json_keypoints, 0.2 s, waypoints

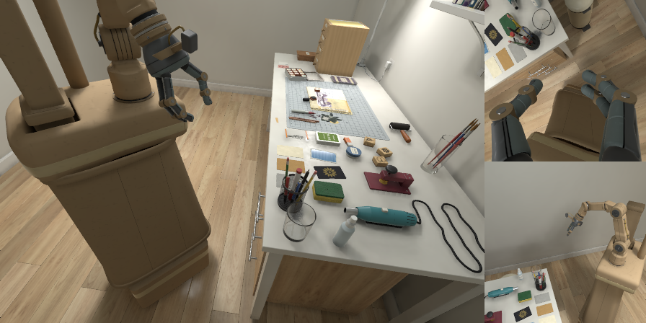R 73 -367 387, 27 -39 -88, -94 -31 -15, 45, tips 0 -34 122, 10 26 123, -10 26 123. Camera -112 -727 609, 49 56 -66, 79 -61 7
{"arm": {"points": [40.1, -320.0, 492.3, 103.2, -357.2, 391.9, 42.1, -377.4, 382.0], "thumb": [0.0, -34.0, 122.3], "index": [9.7, 25.5, 123.2], "middle": [-9.7, 25.5, 123.2]}}

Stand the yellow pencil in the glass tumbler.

{"arm": {"points": [80.4, -345.9, 469.2, 135.5, -385.0, 366.3, 82.8, -399.7, 358.4], "thumb": [0.0, -27.3, 122.3], "index": [9.7, 22.8, 123.2], "middle": [-9.7, 22.8, 123.2]}}
